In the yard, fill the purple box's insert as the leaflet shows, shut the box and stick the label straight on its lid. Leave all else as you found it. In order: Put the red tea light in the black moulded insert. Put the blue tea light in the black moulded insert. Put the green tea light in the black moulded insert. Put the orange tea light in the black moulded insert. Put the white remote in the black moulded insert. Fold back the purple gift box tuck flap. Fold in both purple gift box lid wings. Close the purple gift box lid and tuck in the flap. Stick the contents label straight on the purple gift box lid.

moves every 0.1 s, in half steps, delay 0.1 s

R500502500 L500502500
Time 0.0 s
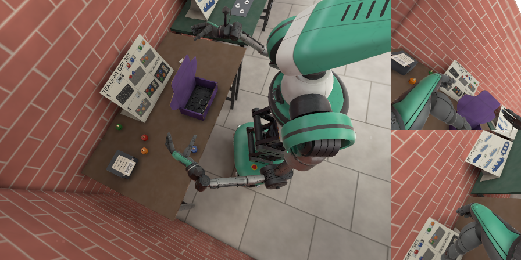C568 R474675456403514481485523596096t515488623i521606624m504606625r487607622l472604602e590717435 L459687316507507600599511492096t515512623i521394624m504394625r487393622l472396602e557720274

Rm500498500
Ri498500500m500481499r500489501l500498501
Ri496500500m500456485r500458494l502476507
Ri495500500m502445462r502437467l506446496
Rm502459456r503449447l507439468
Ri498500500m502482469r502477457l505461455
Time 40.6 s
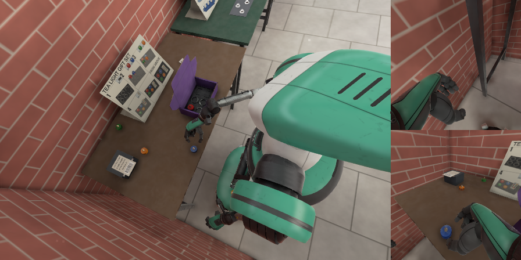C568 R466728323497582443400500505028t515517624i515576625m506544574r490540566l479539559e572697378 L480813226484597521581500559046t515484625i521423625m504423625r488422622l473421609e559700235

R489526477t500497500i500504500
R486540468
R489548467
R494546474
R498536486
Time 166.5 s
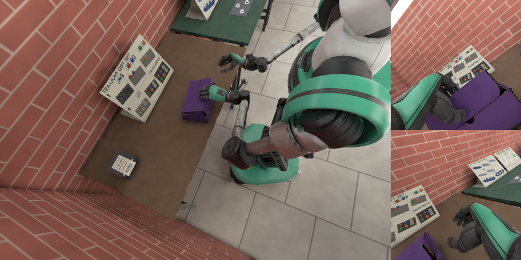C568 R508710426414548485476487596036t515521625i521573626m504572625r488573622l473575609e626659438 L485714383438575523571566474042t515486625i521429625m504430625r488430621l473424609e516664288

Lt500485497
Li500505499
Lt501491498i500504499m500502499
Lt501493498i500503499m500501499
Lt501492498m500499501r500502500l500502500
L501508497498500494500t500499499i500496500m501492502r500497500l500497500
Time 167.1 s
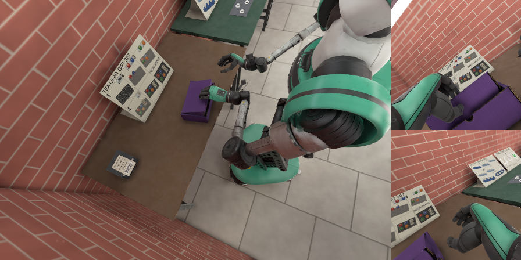C568 R508710426414548485476487596036t515521625i521573626m504572625r488573622l473575609e626659438 L485715383439576523571565474023t515474624i521436624m504436622r487426621l473424609e516664288

L503512497495502487500t500504500i500491501m501487503r500494500l500494500
L504518494490502478500t500507501i500490501m501486502e488490491
L503518497488502473500t500508501i500491501m500491501
L503518497488502466500t500508501i500494500m499497500
L504516499488500466500t500506500
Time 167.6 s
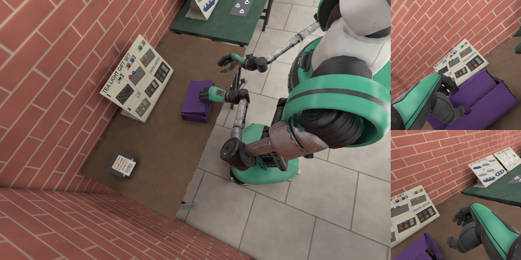C568 R508710426414548485476487596036t515521625i521573626m504572625r488573622l473575609e626659438 L486718382450585518579553469043t515479624i521422625m505421625r487421621l473419609e514662287

L504518499489500470500t500504500
L504524499490500474500
L504528499493500481500i500501500
L502530499495500487500m500503500
L502524499497500492500
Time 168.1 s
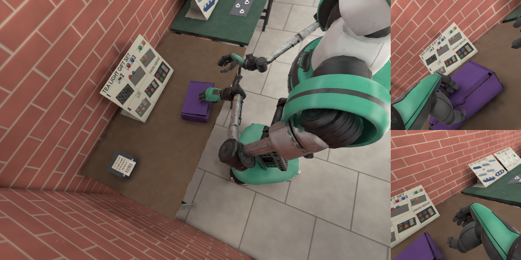C568 R508710426414548485476487596036t515521625i521573626m504572625r488573622l473575609e626659438 L488723381473596510589529465051t515485624i521419625m504418625r487420621l473418609e513661286

Lm500504500
hold
hold
L506488498t500496500i500504500m500505500r500504500l500504500e490492497
L505466492t500495500i500510500m500510500r500505500l500509500
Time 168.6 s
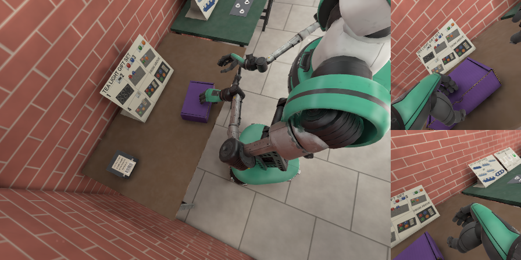C568 R508710426414548485476487596036t515521625i521573626m504572625r488573622l473575609e626659438 L488725381475596510590527465051t515485624i521420625m504419625r487420621l473418609e514662287

L486454473505502502500i500510500m500507500r500505500l500505500
L463458452511504507500t500496500i500504500m500505500r500505500l500504500
L443470431517508511500t500497500i500502500m500504500r500505500l500503500
L432482420524510514500t500497500e494454398
L430492415528510518500t500496500e504454401
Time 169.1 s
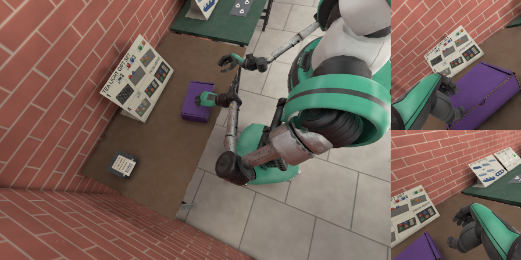C568 R508710426414548485476487596036t515521625i521573626m504572625r488573622l473575609e626659438 L480714370470594519587535464034t515479624i521430625m504430625r488429621l473427609e510656274

L431496417528508519500t500493499i500504500m500501500e514460412
L436500417523506523500t500499500i500501500e521470429
L436500417518504525500t500495500i500502500m500501500e520476444
L436504417512500527500t500502501i500498500m500499500e517482460
L436506417506496528500m500499500e513488472
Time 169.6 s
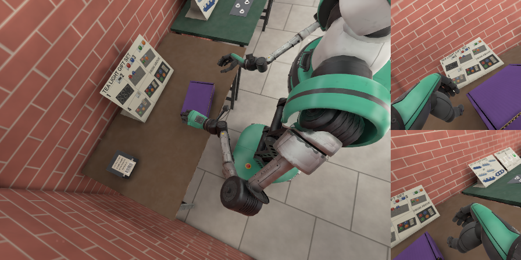C568 R508710426414548485476487596036t515521625i521573626m504572625r488573622l473575609e626659438 L462712349455580539575558469027t515473624i521432625m504432625r488430621l473428609e513646252

L437502416501492527500e509488478
L439502416497490522500e506488481
L440504418496492518500e503486484
L439502416493492515500
L444502418494494513500
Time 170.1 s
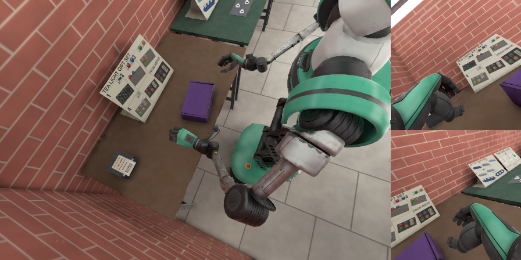C568 R508710426414548485476487596036t515521625i521573626m504572625r488573622l473575609e626659438 L447712329438569536564572472030t515476625i521431625m504430625r488430621l473428609e516643246

L451502424497496510500
L463504441498498507500
L474504458499498504500
L486504480
L495502493
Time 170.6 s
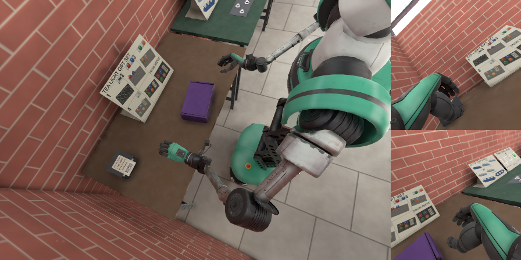C568 R508710426414548485476487596036t515521625i521573626m504572625r488573622l473575609e626659438 L435712311431565533559576472030t515476625i521431625m504430625r488430621l473428609e516640243

hold
hold
B501501500
B504507501
B511517502
B520530503
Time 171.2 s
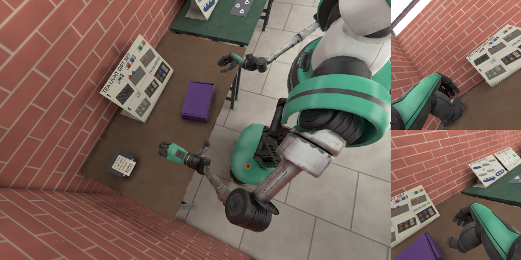C568 R507710426414548485476487596036t515521625i521573626m504572625r488573622l473575609e625659437 L434712310431565532559576472030t515476625i521431625m504430625r488430621l473428609e515640242

B527540503
B531547504
B532550505
B532550505
B529545504
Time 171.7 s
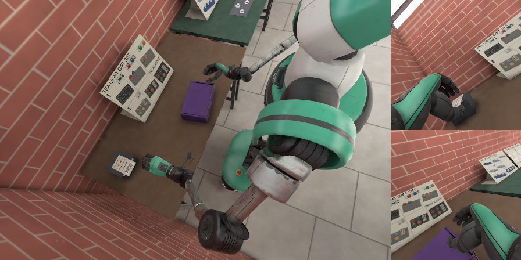C568 R483710410414549484475487596036t515521625i521573626m504572625r488573622l473575609e602659425 L412713294431565531559576474030t515476625i521431625m504430625r488430621l473428609e495640228

B525537504
B518527503
B510515501
hold
hold
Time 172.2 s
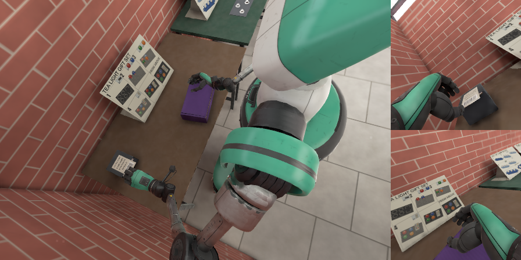C568 R465711398414549483474487596036t515521625i521573626m504572625r488573622l473575609e584659414 L394713281431565531560576474030t515476625i521431625m504430625r488430621l473428609e479640216

hold
hold
hold
hold
hold
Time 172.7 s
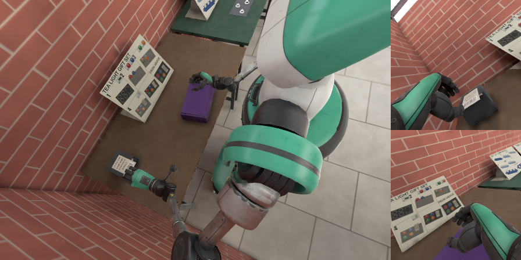C568 R466710399414548483474487596036t515521625i521573626m504572625r488573622l473575609e584659414 L396712281430565531559576474030t515476625i521431625m504430625r488430621l473428609e479640216

hold
L503502503t500499500
L493518504i500501500m500501500r500501500l500501500
L484536508
L477546512
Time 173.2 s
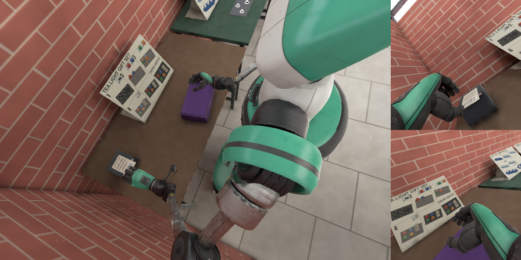C568 R466710398414548483474487596036t515521625i521573626m504572625r488573622l473575609e584659414 L395713282430565531559576474030t515475625i521431625m504431625r488430621l473428609e479641217

L473548515501500502500
L470538517
L468526517
L467514515
L470508512
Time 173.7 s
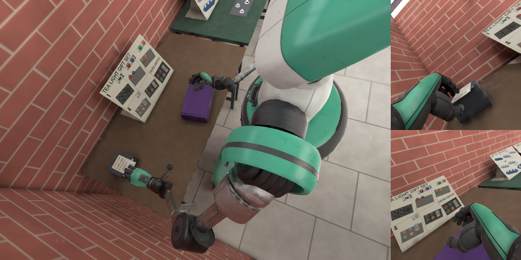C568 R466710398414548483474487596036t515521625i521573626m504572625r488573622l473575609e584659414 L387723286430564531559577474028t515475625i521432625m504431625r488431621l473429609e476650228

L481502506
hold
L500502500
hold
Rt500504500i500496500m500497500r500497500l500497500 Lt500497500i500502500m500502500r500503500l500503500
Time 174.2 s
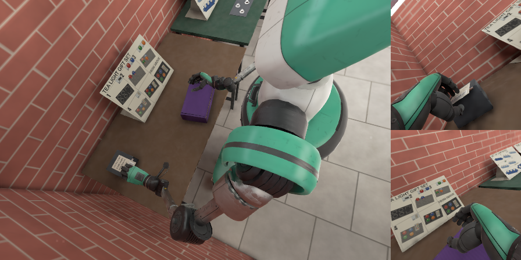C568 R466710398414548483474487596036t515521625i521573626m504572625r488573622l473575609e584659414 L383724287430564531559577474028t515475625i521432625m504431625r488431621l473429609e475651232

Rt500509500i500490500m500491500r500491500l500492500 Lt500495500i500504500m500505500r500505500l500505500
Rt500513500i500486500m500487500r500488500l500488500 Lt500495500i500504500l500505500
Rt500507500i500493500m500494500r500493500l500492500 Lt500495500i500504500m500505500r500505500l500505500
Rt501506498i499496498m500498499r500493500l500493500 Lt500495500i500504500m500505500r500505500l500506500
Rt500502500i500497500m500497500r500497500l500498500 Lt500495500i500504500m500505500r500505500l500506500
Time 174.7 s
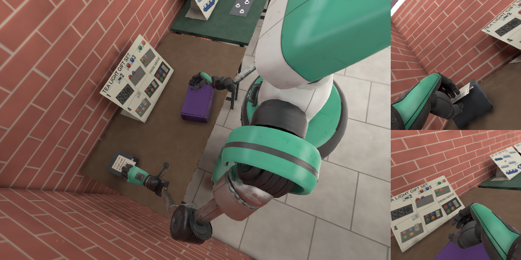C568 R466710398414548483474487596014t515532625i521561626m504561626r488562622l473564609e584659414 L383724287430564531559577474018t515469625i521436625m504437625r488436621l473435609e475651232

Rt500502500i500497500m500498500r500497500l500497500 Lt500495500i500504500m500505500r500505500l500506500
Rt500506498i500495499m500498499 Lt499495500i500504500m500505500r500505500l500506500
Rt500501500i500499500m500498500 Lt499495500i500505500m500499500r500505500l500506500
Rt500502500i500498500m500499500 Lt500499499i500505500m500499499r500505500l500505500
Rt501505499i500497499m500498500 L500504500t500497499i500501500m500502499l500502500
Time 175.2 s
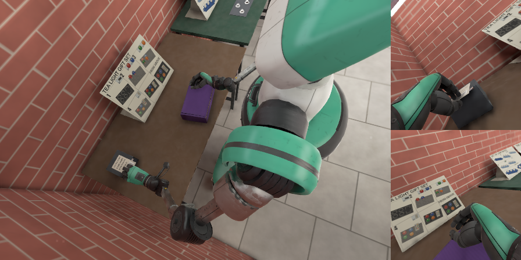C568 R466710398414548483474487596005t515537623i521556625m504559625r488558622l473560609e584659414 L383724287430564531558577474008t515464625i521441625m504441626r488443622l473443610e475651232

Rt500500501i500501500m500499500 Lt501492497i500503498m500504499r500501500
Lt501486496i500505498m500505499r500502499
Ri500503501 Lt502484494i500507497m500505498r500503499
Rt500499500 L500502500t502487496m501506498
L497488499500500500500t502491497i499508497r501505498
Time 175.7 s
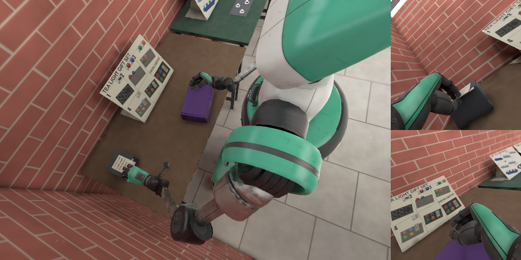C568 R466710398414548483474487596006t515537625i521557625m504558625r488558622l473560609e584659414 L383723287429563531558577474001t515458623i521442625m504442625r487445622l473446610e475651232

L499468498501500502500
L501440496505500509500r501505498
L505418496508500516500t501492497r500501500
L512412504510500522500i500506498
L522418516510500524500
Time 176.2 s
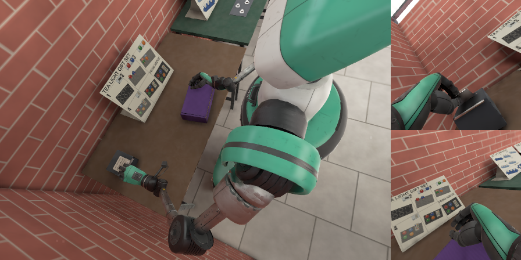C568 R466710398414548483474487596006t515536624i521558626m504558625r488558622l473560609e584659414 L383711287425558532553581476000t515456623i520445624m505445625r488450620l473446610e476646225

L535434541500500513500m500503498e502476476
L547450564489500499500m500504498e499474479
L554462579483500493500
L558474584483500493500
L555486581486500496500
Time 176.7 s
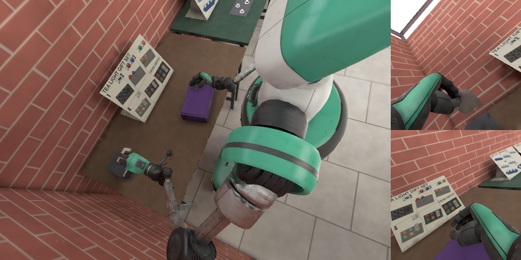C568 R466710398414548483474487596006t515536624i521558626m504558625r488558622l473560609e584659414 L392695297421553531547585475000t516456623i521445624m505445624r488449621l473446610e476640219

L546496575491498499500
L535502560
L525504542498500501500
L514502523e494504513
L504502507
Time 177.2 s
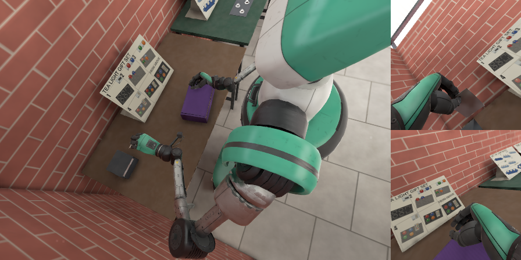C568 R466710398414548483474487596006t515536624i521558626m504558625r488558622l473560609e584659414 L404693315422558525549581468000t516456623i521445624m505445624r488449621l473446610e476646224

hold
hold
hold
Lt500493498
hold
R501500497
